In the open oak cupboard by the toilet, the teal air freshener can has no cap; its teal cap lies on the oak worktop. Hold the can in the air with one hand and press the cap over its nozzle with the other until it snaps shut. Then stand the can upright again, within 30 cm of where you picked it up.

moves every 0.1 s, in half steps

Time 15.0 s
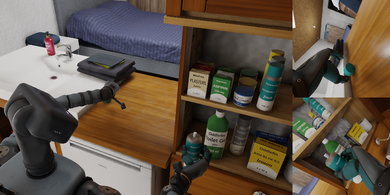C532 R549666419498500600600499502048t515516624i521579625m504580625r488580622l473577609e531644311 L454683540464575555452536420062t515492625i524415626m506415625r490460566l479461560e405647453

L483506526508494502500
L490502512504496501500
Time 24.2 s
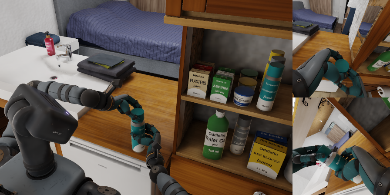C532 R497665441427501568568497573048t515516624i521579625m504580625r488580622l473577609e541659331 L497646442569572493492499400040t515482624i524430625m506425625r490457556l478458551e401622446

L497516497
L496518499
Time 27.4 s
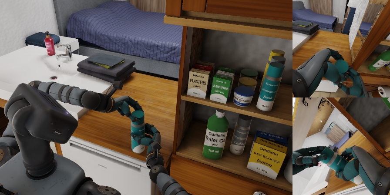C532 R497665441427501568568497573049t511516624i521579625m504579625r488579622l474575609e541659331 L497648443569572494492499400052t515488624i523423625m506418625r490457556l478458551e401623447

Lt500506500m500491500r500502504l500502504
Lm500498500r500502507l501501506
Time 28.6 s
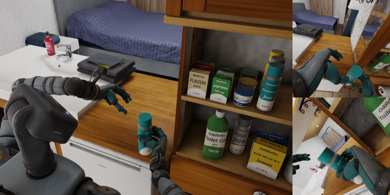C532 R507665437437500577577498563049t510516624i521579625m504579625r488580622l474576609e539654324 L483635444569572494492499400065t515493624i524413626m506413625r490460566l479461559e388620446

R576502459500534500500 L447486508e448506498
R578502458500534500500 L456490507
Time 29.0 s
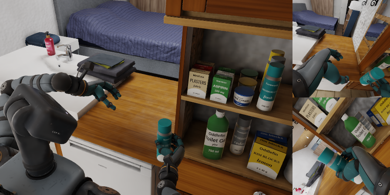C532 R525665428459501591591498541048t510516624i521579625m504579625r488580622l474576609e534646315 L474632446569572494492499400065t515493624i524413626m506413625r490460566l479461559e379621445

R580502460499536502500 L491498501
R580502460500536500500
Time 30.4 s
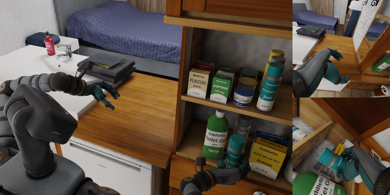C532 R586668412547502588588499453048t508516624i521579625m505580625r488580622l474577609e537651320 L473632446569572494492499400065t515493624i524413626m506413625r490460566l479461559e378621445

R522500557500512500500
R518500550500506500500
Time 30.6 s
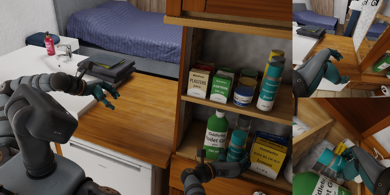C532 R590669419551502586586499449048t508516624i521579625m505580625r488580622l474577609e540657327 L473633446569572494492499400065t515493624i524413626m506413625r490460566l479461559e378621445

R516500543t508549481r501493499l500498500
R515502540
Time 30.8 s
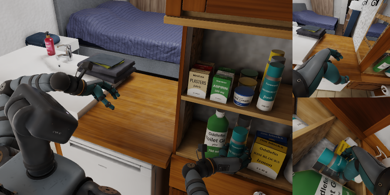C532 R591669422552502585585499448048t508516624i521579625m505580625r488580622l474577609e541660332 L473632446569572494492499400065t515493624i524413626m506413625r490460566l479461559e378621445

R513504533501500498500e505518537
R509506524e504508533
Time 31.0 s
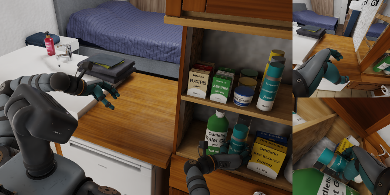C532 R594670428552502585585499448048t509516624i521579625m505580625r488580622l474577609e541662336 L473632446569572494492499400065t515493624i524413626m506413625r490460566l479461559e378621445

R504506514
R500508506
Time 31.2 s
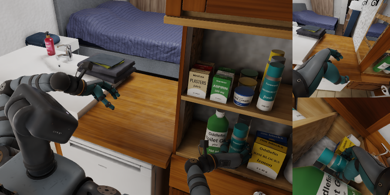C532 R595670430553502585585499447048t509516624i521579625m505580625r489580622l474577609e542663338 L473632446569572494492499400065t515493624i524413626m506413625r490460566l479461559e378621445

R497508501
R497510501
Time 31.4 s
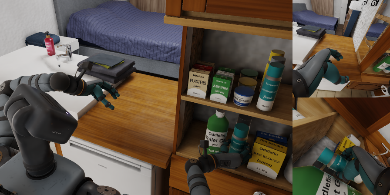C532 R595671430553501585585499447048t510516624i521579625m505580625r489580622l474577609e542663338 L473632446569572494492499400065t515493624i524413626m506413625r490460566l479461559e378621445

hold
hold
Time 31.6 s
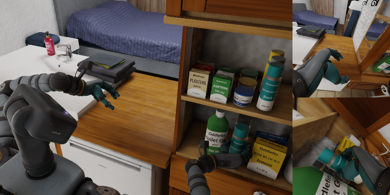C532 R595671429553501585585498447049t511516624i521579625m505579625r489580622l474577609e542663339 L473632446569572494492499400065t515493624i524413626m506413625r490460566l479461559e379621445

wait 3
L498500499
hold
hold
R498498499500500500500
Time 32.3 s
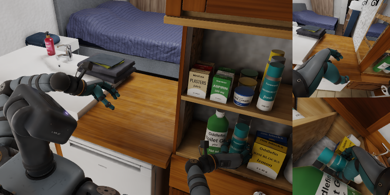C532 R595671430553501585585498447049t511516624i522579625m505579625r489580622l474577609e542663339 L473632446569572494492499400065t515493624i524413626m506413625r490460566l479461559e379621445

hold
hold
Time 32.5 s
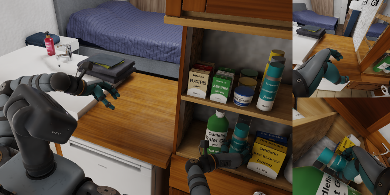C532 R595671430553501585585498447049t511515624i521579625m505579625r489580622l474577609e542663339 L473633446569572494492499400065t515493624i524413626m506413625r490460566l479461559e379621445

L496498499501500498500
hold
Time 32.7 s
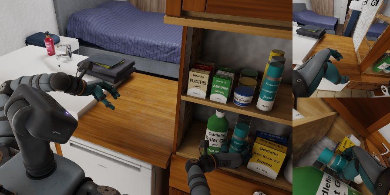C532 R595671430553501585585499447049t511515624i521579625m505579625r489580622l474577609e542663339 L473632446569572494492499400065t515493624i524413626m506413625r490460566l479461559e379621445

R496496499
hold
hold
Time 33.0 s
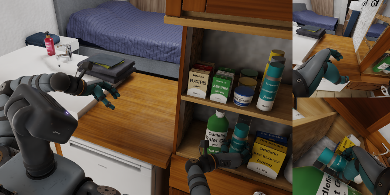C532 R595671430553501585585499447049t510515624i521579625m505579625r489580622l474577609e542663339 L474632446569572494492499400065t515493624i524413626m506413625r490460566l479461559e378621445

hold
Rt503532492i499483497m500491498r500496500
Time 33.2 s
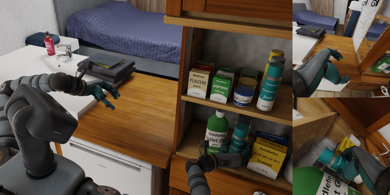C532 R595671430553501585585499447049t510515624i521579625m505580625r489580622l474577609e542663339 L474632446569572494492499400065t515493624i524413626m506413625r490460566l479461559e378621445

Rt501506500i500497500m500498500r500499500l500499500
Rt500499500i500501500m500501500r500501500l500501500
Rt500499500i500502500m500502500r500502500l500502500
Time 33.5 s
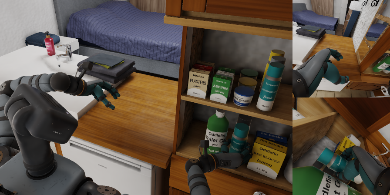C532 R595670430553501585585499447052t510513624i521580626m505580626r489580622l474577609e542663339 L474632446569572494492499400065t515493624i524413626m506413625r490460566l479461559e378621445

Rt500499500i500502500m500502500r500503500l500503500
Rt500499500i500502500m500503500r500503500l500503500
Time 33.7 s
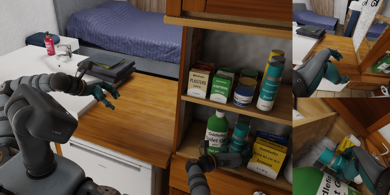C532 R595670430553501585585498447054t510512624i521581625m505582626r488582622l474578609e542663339 L473632446569572494492499400065t515493624i524413626m506413625r490460566l479461559e378621445

Rt502493499i500507500m500507500r500507500l500505500
R498500499t504494500i500507500m499506500l499507500
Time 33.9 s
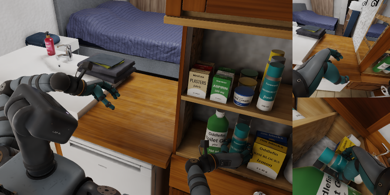C532 R595670430553501585585498447058t510511624i521584626m505584626r488585622l474581609e542663338 L473632446569572494492499400065t515493624i524413626m506413625r490460566l479461559e378621445

Rt504497500i500505500m499503500r499503500l499506500
Rt504500501i500500499m499499500r499498500
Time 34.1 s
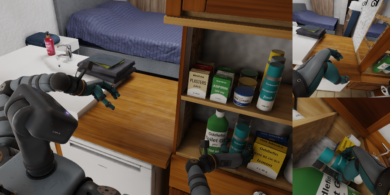C532 R596671430553501585585498447065t513507624i521588626m504588626r488588622l473586609e542663339 L473632446569572494492499400065t515493624i524413626m506413625r490460566l479461559e378621445

Ri500497500r499497500 L496500499
R496498499t503502501i500496500m500497500r500497500
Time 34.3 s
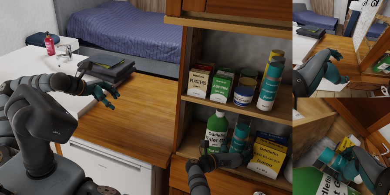C532 R595671430553501585585498447063t515508624i521587625m504587626r487586622l473587609e542663339 L473632446569572494492499400065t515493624i524413626m506413625r490460566l479461559e378621445

R494500498t501501500
R492506499t500501500
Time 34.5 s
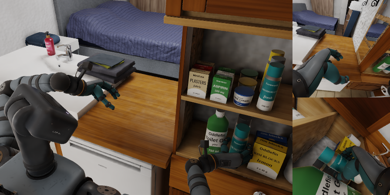C532 R595671430553501585585498447061t516509625i521585625m504585626r488585622l473587609e542663339 L473632446569572494492499400065t515493624i524413626m506413625r490460566l479461559e378621445

R489508496499500502500
R488504492
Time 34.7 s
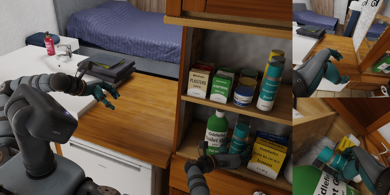C532 R595672430553501585585499447059t516510625i521585625m504585626r488585622l473587609e542663338 L473632446569572494492499400065t515493624i524413626m506413625r490460566l479461559e378621445

R487500488
R484498478
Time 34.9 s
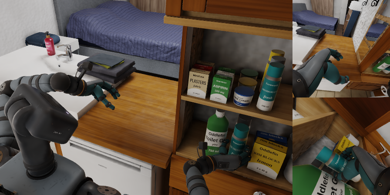C532 R593672428553502585585499447059t515510625i521585625m504585626r488585622l473587609e542663337 L473633446569572494492499400065t515493624i524413626m506413625r490460566l479461559e378621445

R479496468
R475496459500496500500
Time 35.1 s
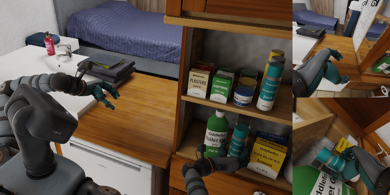C532 R591672425553502585585499447059t515510625i521584625m504585626r488585622l473587609e541661334 L473633446569572494492499400065t515493624i524413626m506413625r490460566l479461559e378621445

R474498450500490500500
R474498442500484500500
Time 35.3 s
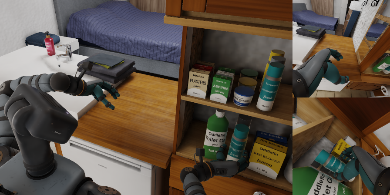C532 R588672420550502587587499450059t515510625i521584625m504584626r488585622l473587609e540658328 L473633446569572494492499400065t515493624i524413626m506413625r490460566l479461559e378621445

R476498438502480501500
R479498441502478501500
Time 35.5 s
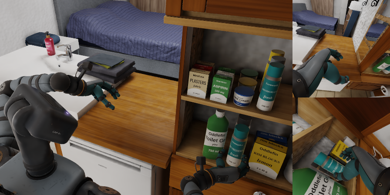C532 R586672413543502590590500457059t515510625i521584625m504584626r488585622l473587609e537652320 L473632446569572494492499400065t515493624i524413626m506413625r490460566l479461559e378621445

R482498450502480501500
R486498464502484501500
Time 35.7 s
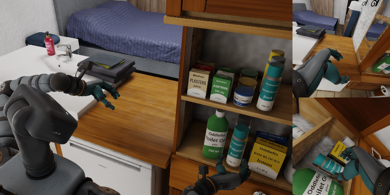C532 R584672408536501593593500464059t515510625i521584625m504584626r488585622l473587609e534646314 L473632446569572494492499400065t515493624i524413626m506413625r490460566l479461559e378621445

R490500478502490501500
hold
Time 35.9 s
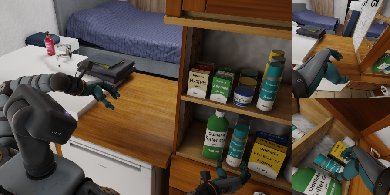C532 R583672405532501595595501468059t515510625i521584625m504584626r488585622l473587609e532643312 L473632446569572494492499400065t515493624i524413626m506413625r490460566l479461559e378621445

hold
hold
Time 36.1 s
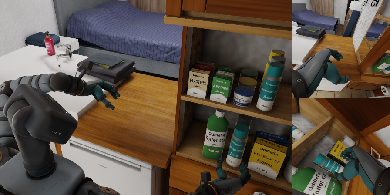C532 R582672405532501595595501468059t515510625i521584625m504584626r488585622l473587609e532643312 L473633446569572494492499400065t515493624i524413626m506413625r490460566l479461559e378621445

hold
hold
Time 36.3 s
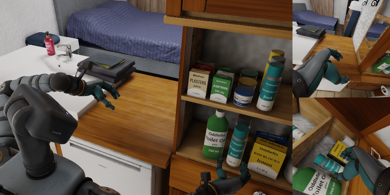C532 R583672405532501595595501468059t515510625i521584625m504584626r488585622l473587609e532643312 L473633446569572494492499400065t515493624i524413626m506413625r490460566l479461559e378621445

hold
hold
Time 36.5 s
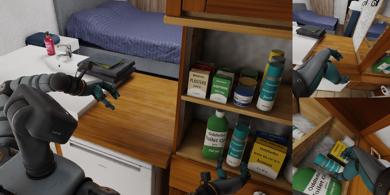C532 R583672405532501595595501468059t515510625i521584625m504584626r488585622l473587609e532643312 L473633446569572494492499400065t515493624i524413626m506413625r490460566l479461559e378621445

hold
hold
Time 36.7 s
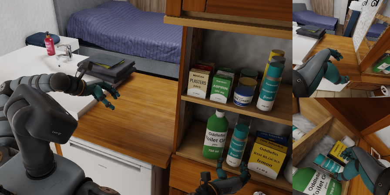C532 R583672405532501595595501468059t515510625i521584625m504584626r488585622l473587609e532643312 L473633446569572494492499400065t515493624i524413626m506413625r490460566l479461559e378621445

done
